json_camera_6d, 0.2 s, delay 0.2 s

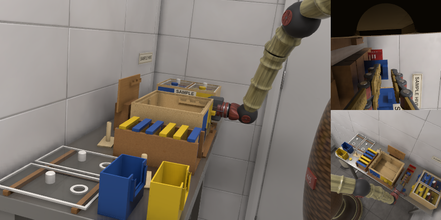R 58 -32 1326, -95 -17 26, 11 -97 -23, 21. Base. Camera 349, 11 -97 -24
{"arm": {"position": [0.058, -0.032, 1.326], "rotation": [-0.291, 0.191, -0.937, 0.107, -0.967, -0.230], "gripper": 0.021}, "base": [0.000, 0.000, 0.000]}

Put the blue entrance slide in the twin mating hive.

{"arm": {"position": [0.039, -0.035, 1.330], "rotation": [-0.299, 0.189, -0.935, 0.106, -0.968, -0.229], "gripper": 0.021}, "base": [0.000, 0.000, 0.000]}
